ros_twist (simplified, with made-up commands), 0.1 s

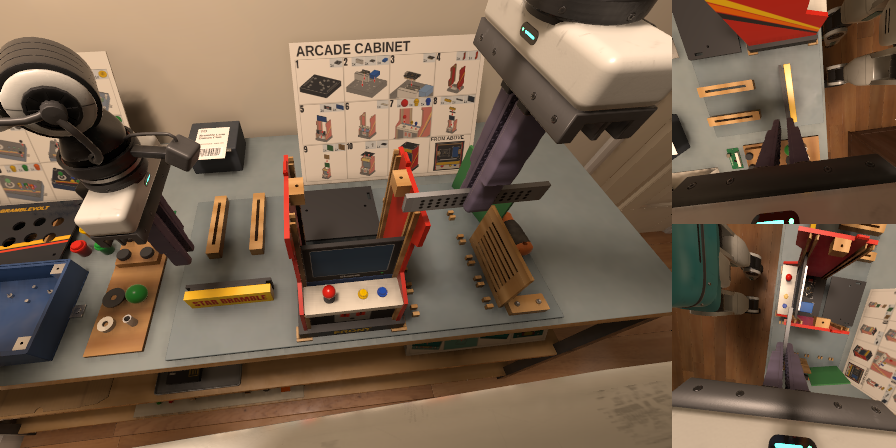R 327 -181 314, 0 -1 -100, 100 -3 0, 5. L 407 188 153, 0 0 -100, -100 3 0, 12. Base. Head -8 54. Camera 143 -10 547, 58 -8 -81, -14 -99 0

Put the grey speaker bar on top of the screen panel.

right_twist: {linear: {x: 0.047, y: 0.235, z: 0.006}, angular: {x: 0.00, y: 0.00, z: 0.00}}
right_gripper: {position: 0.000}
left_twist: {linear: {x: 0.000, y: 0.000, z: 0.000}, angular: {x: 0.00, y: 0.00, z: 0.00}}
left_gripper: {position: 0.012}
cmd_vel: {linear: {x: 0.000, y: 0.000}, angular: {z: 0.00}}
head: {pan: 0.00, tilt: 0.00}
